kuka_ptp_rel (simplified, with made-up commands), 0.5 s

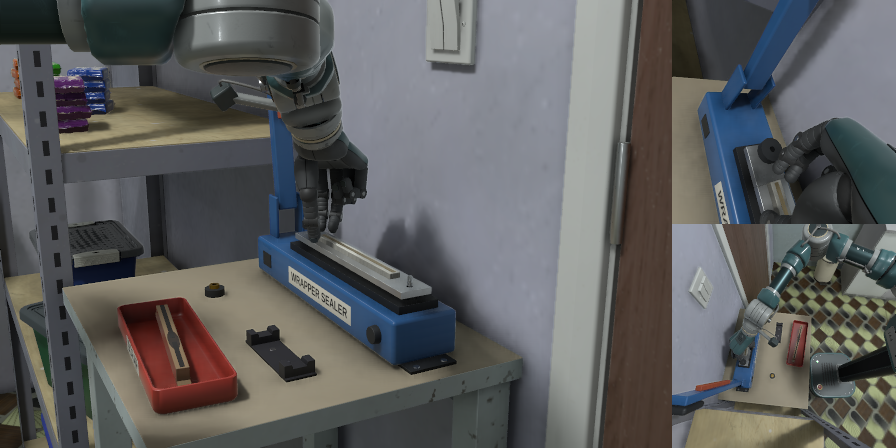R joints 91 33 -104 89 -104 42 -155, 622 -10 97, 0 0 -100, 77 63 0, 33, tips 15 23 124, 23 71 126, 6 71 125, -10 40 66, -21 39 59. Torso joints 714. Base. Camera 118 -815 350, 53 81 -26, 84 -55 -1

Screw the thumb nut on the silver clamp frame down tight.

PTP_REL {A1 3.51, A2 -3.87, A3 -5.14, A4 2.71, A5 -3.15, A6 -1.79, A7 9.51}
GRIP(32.9)
SET_index({index_x 0.0, index_y 2.1, index_z -0.4})
